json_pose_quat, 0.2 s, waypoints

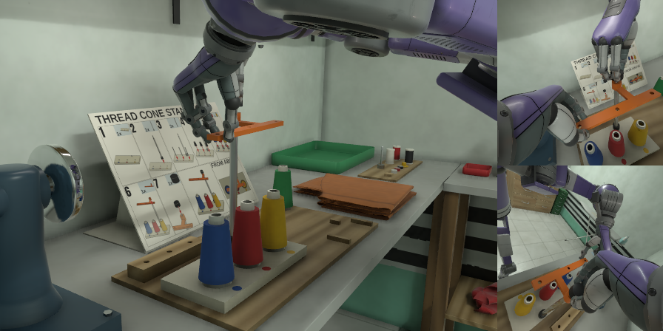R 511 96 311, 1 1 -100, -49 87 0, 23, tips 15 27 124, 24 65 125, 6 66 125, -11 43 56. L 450 219 267, 1 -31 -95, -100 -1 0, 16, tips 15 -30 124, 24 -61 125, 6 -61 126, -10 -43 56. Base. Camera 41 734 360, 55 -81 -21, -82 -57 1
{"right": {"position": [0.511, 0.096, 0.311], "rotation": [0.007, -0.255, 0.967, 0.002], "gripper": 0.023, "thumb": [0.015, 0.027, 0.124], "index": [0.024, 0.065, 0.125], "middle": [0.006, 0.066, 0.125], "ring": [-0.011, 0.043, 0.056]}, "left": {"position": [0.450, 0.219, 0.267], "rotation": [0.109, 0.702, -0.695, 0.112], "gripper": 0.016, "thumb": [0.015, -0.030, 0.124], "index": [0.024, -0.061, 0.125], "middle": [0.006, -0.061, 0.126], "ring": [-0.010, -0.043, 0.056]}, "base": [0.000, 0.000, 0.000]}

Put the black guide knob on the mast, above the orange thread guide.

{"right": {"position": [0.511, 0.096, 0.303], "gripper": 0.009, "thumb": [0.017, 0.038, 0.122], "index": [0.023, 0.058, 0.124], "middle": [0.006, 0.062, 0.123]}, "left": {"rotation": [0.110, 0.704, -0.693, 0.111], "gripper": 0.002, "thumb": [0.016, -0.041, 0.121], "index": [0.023, -0.055, 0.124], "middle": [0.006, -0.055, 0.123]}}
